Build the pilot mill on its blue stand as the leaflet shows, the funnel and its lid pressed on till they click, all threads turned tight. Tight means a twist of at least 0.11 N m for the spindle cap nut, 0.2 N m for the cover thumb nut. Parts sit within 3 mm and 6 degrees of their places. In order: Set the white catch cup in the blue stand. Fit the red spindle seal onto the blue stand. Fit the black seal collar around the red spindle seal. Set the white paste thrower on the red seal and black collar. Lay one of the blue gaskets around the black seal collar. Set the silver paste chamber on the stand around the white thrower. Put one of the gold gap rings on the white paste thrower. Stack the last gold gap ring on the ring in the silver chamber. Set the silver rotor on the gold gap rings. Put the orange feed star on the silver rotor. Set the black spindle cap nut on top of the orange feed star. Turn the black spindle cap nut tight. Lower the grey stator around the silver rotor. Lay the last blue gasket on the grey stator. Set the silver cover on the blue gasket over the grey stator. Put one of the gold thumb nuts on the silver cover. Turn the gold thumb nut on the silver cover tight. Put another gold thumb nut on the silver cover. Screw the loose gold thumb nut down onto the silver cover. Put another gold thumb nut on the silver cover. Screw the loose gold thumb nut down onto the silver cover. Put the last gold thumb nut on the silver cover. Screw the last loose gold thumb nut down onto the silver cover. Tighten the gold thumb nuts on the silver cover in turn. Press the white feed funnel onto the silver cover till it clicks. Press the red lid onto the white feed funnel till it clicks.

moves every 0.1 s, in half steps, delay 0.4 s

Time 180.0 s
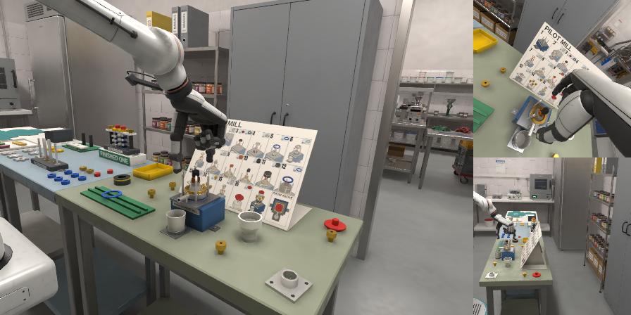C515 R473551426500600501557499582066t522505676i521624678m509562606r486557594l470555585e373451350

Rt500510500i500495500
Rt500510500i500495500
Rt500501500i500496500m500500499r500500499l501500499
Rt500499500i500499500r499500500l501500500
Rt500499500i500499500
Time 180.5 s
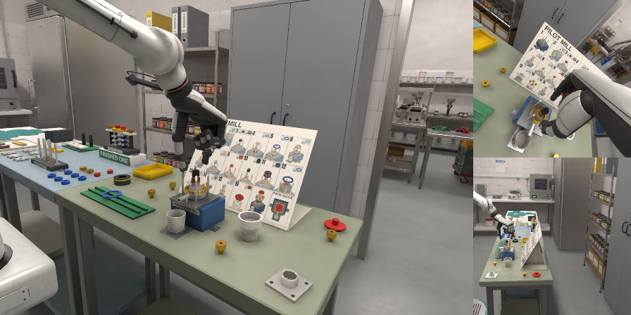C515 R473551426500600501557499582037t521524676i521604678m509562606r486557594l470555585e373451350

Rt500505499i500496499r500500499l500500499
Rt500501500i500499500m500500501r501500500l500500501
Rt500501500i500499500l500500501
R500500500t500503500i500497500m500500499r500500499l500500499
Rt500502500i499501500m499500500r499500500l501500500
